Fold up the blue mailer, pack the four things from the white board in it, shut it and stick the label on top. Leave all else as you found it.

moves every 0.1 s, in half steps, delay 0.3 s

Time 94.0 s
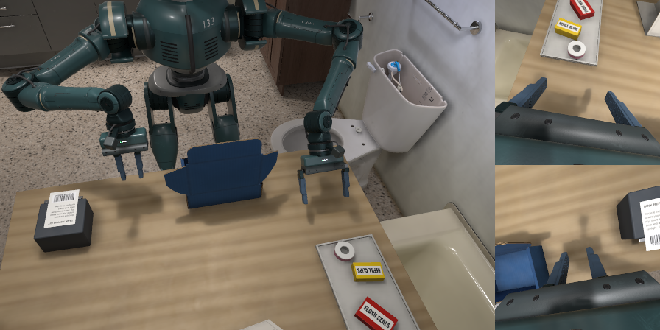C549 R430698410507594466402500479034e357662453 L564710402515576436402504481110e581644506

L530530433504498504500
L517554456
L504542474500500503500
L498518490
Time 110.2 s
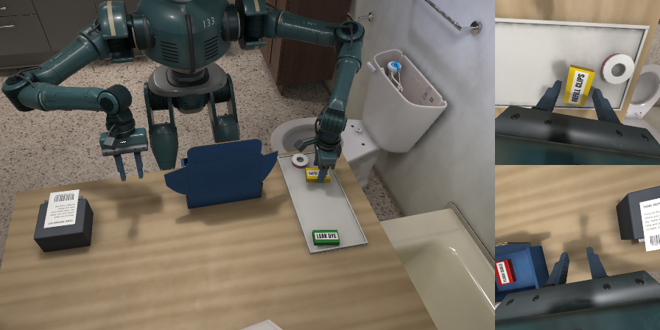C549 R430698410507594466402500479034e357662453 L564723439500600500499500600055e583647509

L499500499500500500495
hold
L500500500500500500495
hold
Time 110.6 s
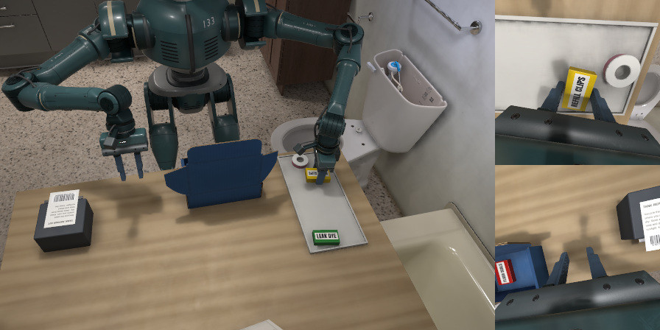C549 R430698410507594466402500479034e357662453 L564726439500600500499500600045e583648508

L500494500
L500468500500500500505
L493440499
L470426498493500502500
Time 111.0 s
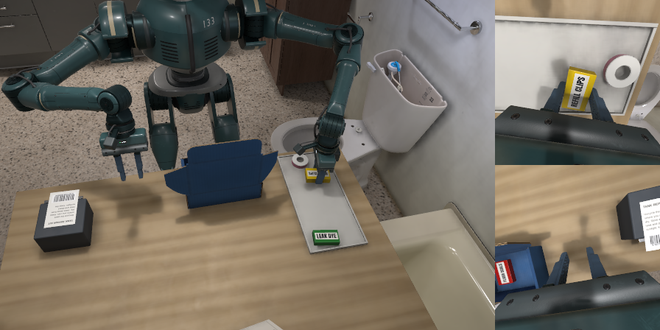C549 R430698410507594466402500479034e357662453 L564726439500600500499500600044e583648508

L442432496487500502500
L412450497480502504500
L389470495476502506500e497482500
L379478497472502507500
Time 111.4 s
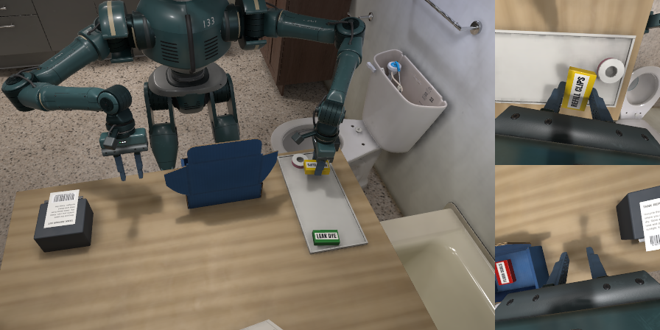C549 R430698410507594467402500479034e357662453 L560714439499600497499503600044e583644510

L378478496472502507500
L378478496472502507500
L378480496473500506500
L376480495478500507500e466484445
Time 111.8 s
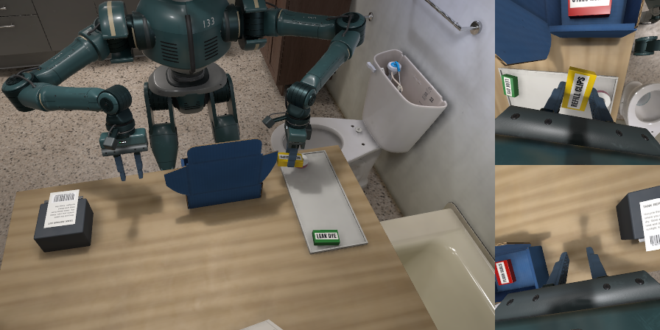C549 R430698410507594467402500479034e357662453 L536707438496598479500521598044e583640511

L378480490483498507500e451478432
L380484484502492504500e425476412
L384490477523484501500e399478400
L395498468544478496500
